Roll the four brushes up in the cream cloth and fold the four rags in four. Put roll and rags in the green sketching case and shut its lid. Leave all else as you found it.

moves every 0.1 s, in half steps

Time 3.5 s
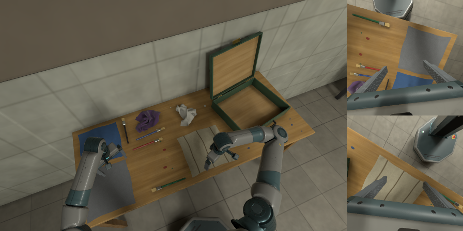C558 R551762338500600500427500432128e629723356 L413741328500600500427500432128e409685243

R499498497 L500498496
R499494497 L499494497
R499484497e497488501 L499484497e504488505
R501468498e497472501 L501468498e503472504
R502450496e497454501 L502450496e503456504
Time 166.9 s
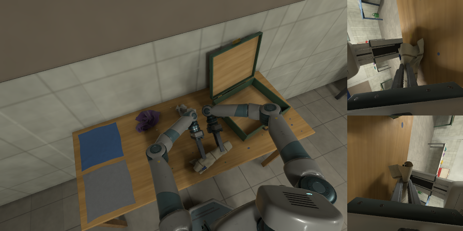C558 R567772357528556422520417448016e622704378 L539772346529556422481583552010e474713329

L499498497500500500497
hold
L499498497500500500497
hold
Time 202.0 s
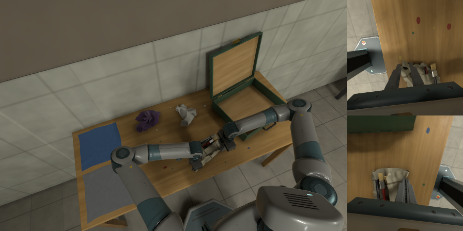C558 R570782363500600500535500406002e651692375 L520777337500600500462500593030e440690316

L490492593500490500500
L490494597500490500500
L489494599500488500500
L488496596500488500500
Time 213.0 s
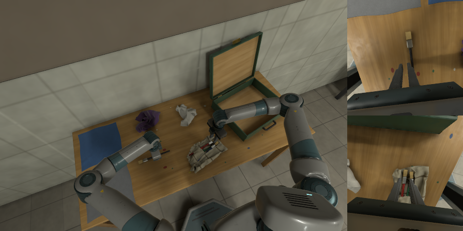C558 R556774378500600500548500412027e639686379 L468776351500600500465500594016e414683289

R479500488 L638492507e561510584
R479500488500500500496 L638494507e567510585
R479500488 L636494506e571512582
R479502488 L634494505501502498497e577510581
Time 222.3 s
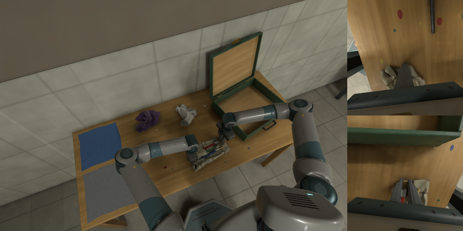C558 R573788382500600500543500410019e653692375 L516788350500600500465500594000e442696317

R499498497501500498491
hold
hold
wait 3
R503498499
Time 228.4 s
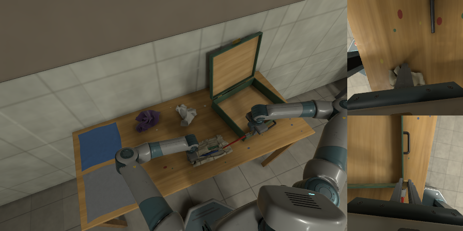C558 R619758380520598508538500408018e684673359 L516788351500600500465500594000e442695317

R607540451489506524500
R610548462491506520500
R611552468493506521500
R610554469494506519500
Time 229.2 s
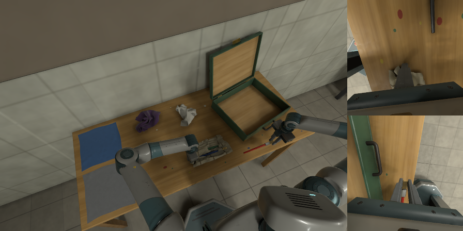C558 R653779372500600499533500406018e714678323 L516788351500600500465500594000e442696317

R538566505
R520550502
R510534499
R502518496
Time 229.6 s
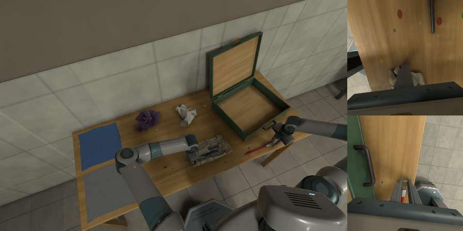C558 R657787372500600500533500406018e713679323 L516788351500600500465500594000e442696317

hold
R498500499
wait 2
R499498497
R499498497500500500518
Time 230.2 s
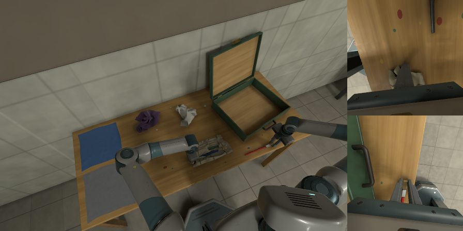C558 R657788373500600500533500406018e713680323 L516788351500600500465500594000e442696317

hold
hold
hold
hold
hold
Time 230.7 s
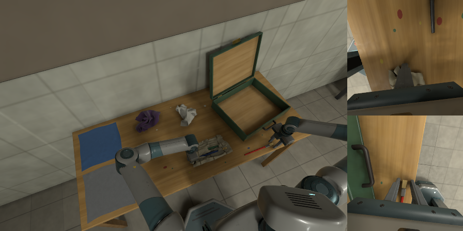C558 R657788372500600500533500406036e713680323 L516788351500600500465500594000e442696317

R495478497
R489458494500500500504
R477436492
R460426485
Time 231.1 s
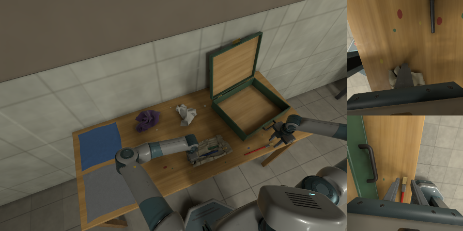C558 R655781372500600500533500406040e714679322 L516788351500600500465500594000e442696317

R432436479
R404454470
R387468465
R379476463500502500500
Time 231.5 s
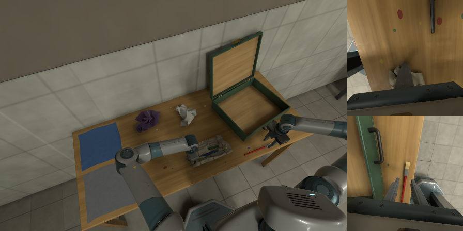C558 R639774367500600500533500406040e711679327 L516788351500600500465500594000e442696317

R374476463e443504592
R375478461500502500503e430508598
R374476463e421508603
R375480466e411510604
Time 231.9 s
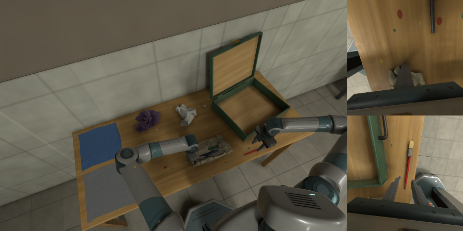C558 R619770362500600500532500405043e701680342 L516788351500600500465500594000e442696317

R376486477e399510604
R377494492
R378502506
R378508515
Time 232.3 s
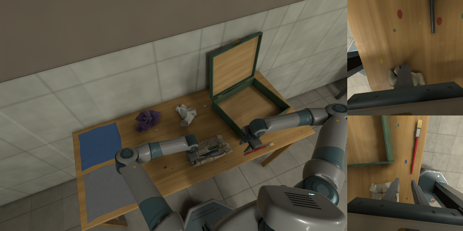C558 R599770361500600500532500405043e683682359 L516788351500600500465500594000e442696317

R379510520
R381510521
R396508518
R415508513e416506541
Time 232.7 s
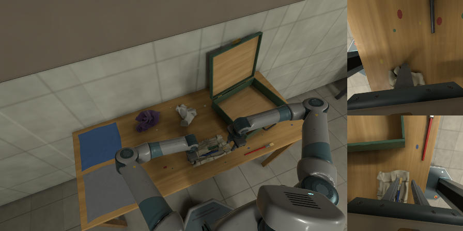C558 R580772364501600500532500405043e664685371 L516788351500600500465500594000e442696317

R448504508e448500524
R473500503e473498512
Re494502503
hold
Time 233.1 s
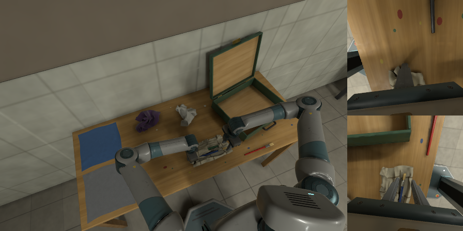C558 R575772365500600500532500405043e657685374 L516788351500600500465500594000e442696317

hold
hold
R496514498500502500492
R494530499500504500484
R492548498500506500500
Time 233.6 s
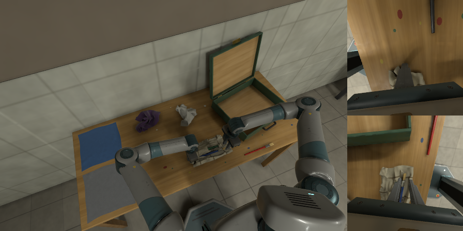C558 R575774365500600500531500405027e657687374 L516788351500600500465500594000e442695317

R491556500500506500500
R494554499
R496546498
R499536497502502501500
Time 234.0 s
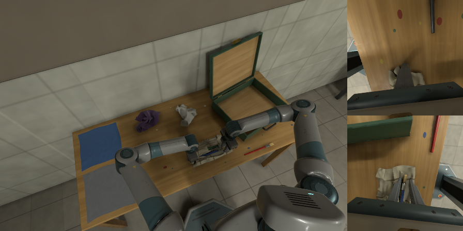C558 R574783365500600499529499404027e655692374 L516788351500600500465500594000e442695317

R499526497
R499516497
hold
hold
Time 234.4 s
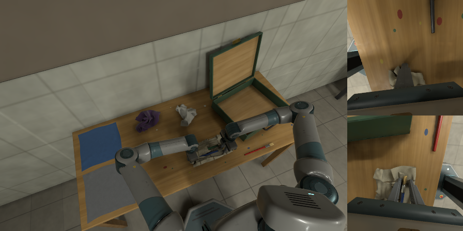C558 R574787365499600500528500404027e655695373 L516788351500600500465500594000e442695317

hold
R501500498500500500493
hold
R501500498498500499493
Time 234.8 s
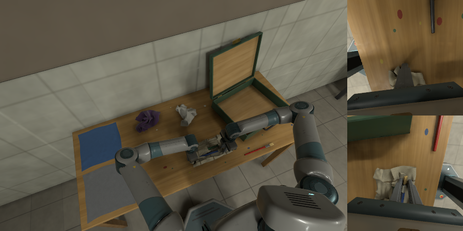C558 R574787365499600500528500404020e655695373 L516788351500600500465500594000e442696317

hold
R499498497
hold
R499498497503500499495
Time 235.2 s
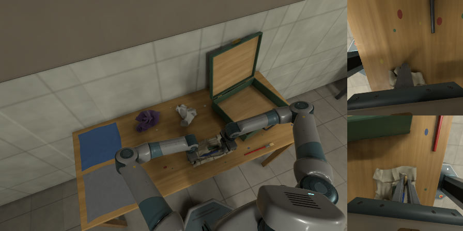C558 R574787365500600499528499404013e655695373 L516788351500600500465500594000e442695317

hold
hold
R499498497500500500500
R499498497500500500496
hold
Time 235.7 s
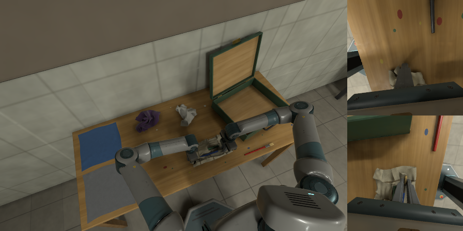C558 R574787365500600500528500404011e655695373 L516788351500600500465500594000e442695317

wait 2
R501490498500500496500
R503482499502500492500
R509474500502500488500
R517472502503500486500
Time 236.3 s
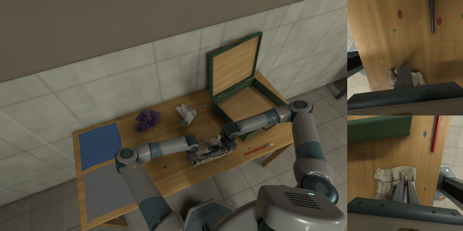C558 R575785366503600501528500404011e653694374 L516788351500600500465500594000e442695317

R525474505505500487500
R530476507503500490500
R535482508502500492500e514478499
R536484509501500494500
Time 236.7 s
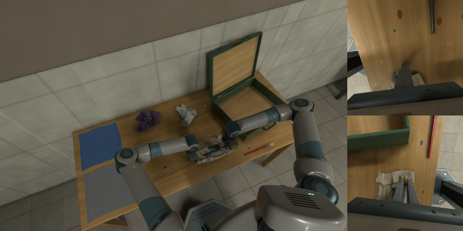C558 R579781367509600503528500404011e654690375 L516788351500600500465500594000e442695317

R533486507
R527488505
R517492502501500498500
hold
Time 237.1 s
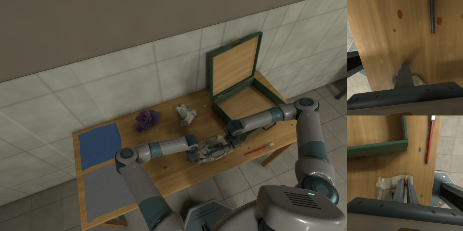C558 R584780368511599503528500404011e657688373 L516788351500600500465500594000e442695317

R503498499
hold
hold
R505498498
R511496501
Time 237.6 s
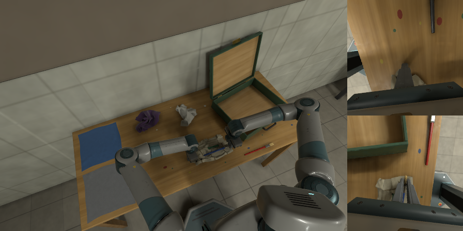C558 R585780369511599503528500404011e658688373 L516788351500600500465500594000e442695317

R520494504
R527494505
R531494506
R533494507
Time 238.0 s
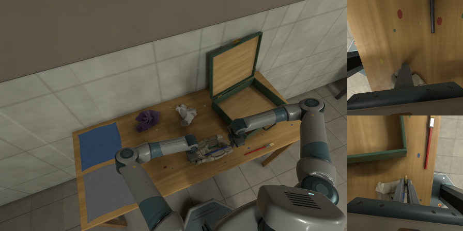C558 R589779370511599503528500404011e662687372 L516788351500600500465500594000e442695317

R533494507
R532494508
R527494505
R520494504
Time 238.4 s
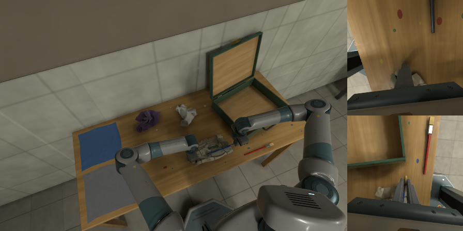C558 R594779371511599503528500404011e667686369 L516788351500600500465500594000e442695317

R512496502
hold
hold
hold
R516492491498498504500
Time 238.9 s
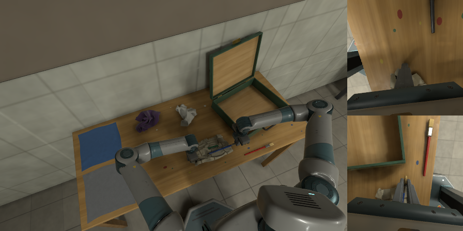C558 R595778372511599503528500404011e669686368 L516788351500600500465500594000e442695317

R535488483497498510500
R559482475496496516500
R581482474495494518500
R598488488496494516500
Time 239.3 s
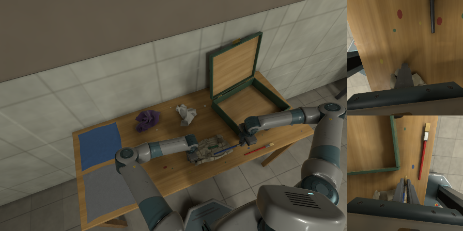C558 R604776369505600501530500405011e682684360 L516788351500600500465500594000e442695317

R608496507
R615504524497496505500
R618510535499496502500
R621512541
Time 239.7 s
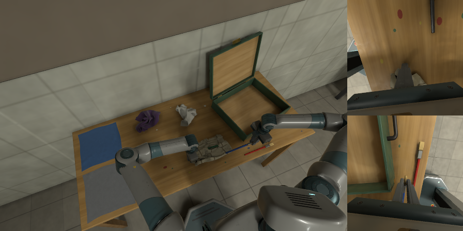C558 R622777372499600499533500406011e698682345 L516788351500600500465500594000e442695317

R621514541501496498500
R611522538
R595530531
R565540522
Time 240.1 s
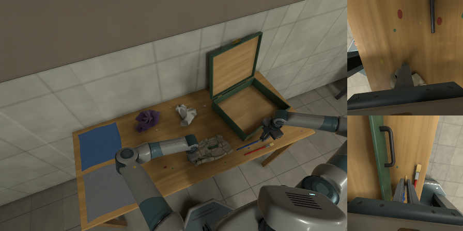C558 R641781379500600499535499406011e706681335 L516788351500600500465500594000e442695317

R541542513e505502496
R519536506e496500507
R508524502
R501512498
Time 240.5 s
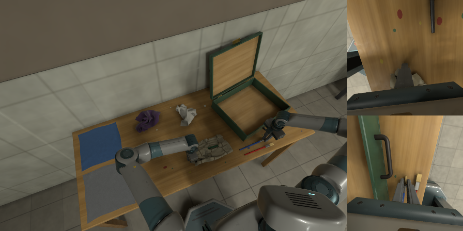C558 R646787381500600500535500406011e706681335 L516788351500600500465500594000e442695317

hold
hold
hold
R499500497500500500519
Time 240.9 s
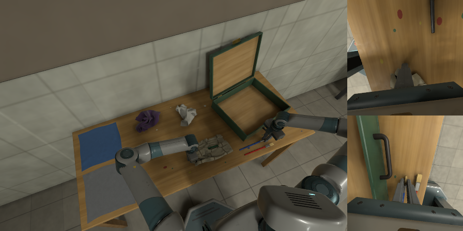C558 R646788381500600500535500406011e706681335 L516788351500600500465500594000e442695317

hold
hold
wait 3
R497476496
R491454495
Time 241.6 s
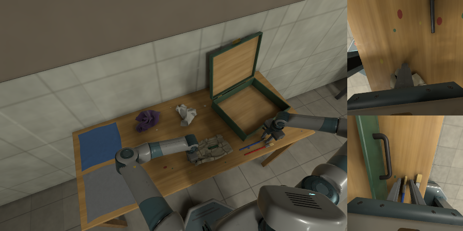C558 R646788381500600500535500406030e706681335 L516788351500600500465500594000e442696317

R476432489
R455424482500500500504
R426434473
R399452463500500500506
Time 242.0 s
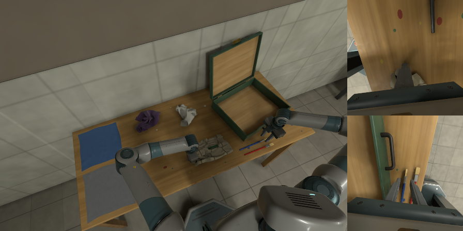C558 R640777379500600500534500406034e707679334 L516788351500600500465500594000e442695317

R381466455
R373472453500500500503e438502580
R372472450e425502587
R370472454500498500505e416502591
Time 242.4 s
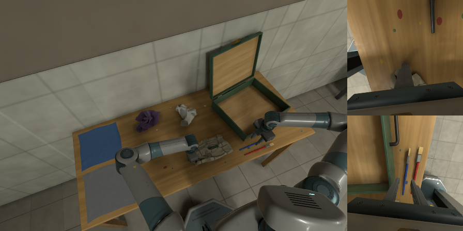C558 R620772372500600500534500406039e698680346 L516789351500600500465500594000e442696317

R371474466e403504593
R371476482499500502506e393504592
R372478500e387498589
R372478512499500502506
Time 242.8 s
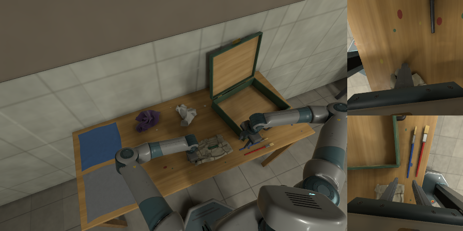C558 R599768368500600500535500406050e681680361 L516789351500600500465500594000e442696317

R373478519500500500500
R375478520500500500504
R387482518
R407484515
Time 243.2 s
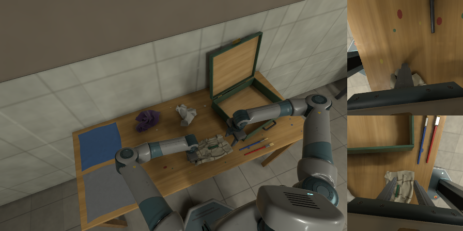C558 R579765371500600500535500406060e661680373 L516788351500600500465500594000e442696317

R441490508
hold
hold
hold
